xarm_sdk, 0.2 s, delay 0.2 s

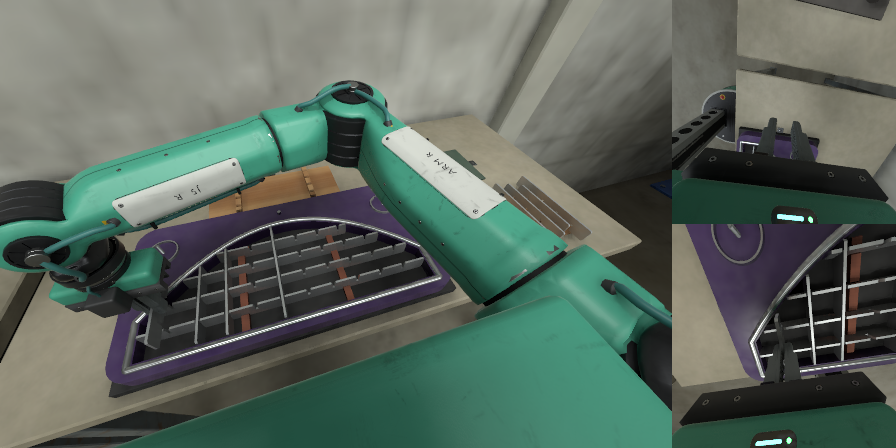R 364 219 943, -1 0 -100, 0 -100 0, 3. L 414 482 1106, 0 0 -100, 100 0 0, 22. Base. Head -17 50. Camera 128 -19 1345, 61 -19 -77, -29 -96 0
right.set_servo_cartesian([364.0, 218.6, 943.1, -179.9, 0.5, -0.1])
right.set_gripper_position(25)
left.set_servo_cartesian([414.4, 482.4, 1106.2, 179.9, 0.0, 90.1])
left.set_gripper_position(168)
base.move(0.0, 0.0, 0.0)
head.move(-17.0, 50.1)

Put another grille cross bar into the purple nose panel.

right.set_servo_cartesian([364.1, 218.8, 940.5, -179.9, 0.5, -0.1])
right.set_gripper_position(0)
left.set_servo_cartesian([414.3, 482.8, 1106.1, 179.9, 0.0, 90.1])
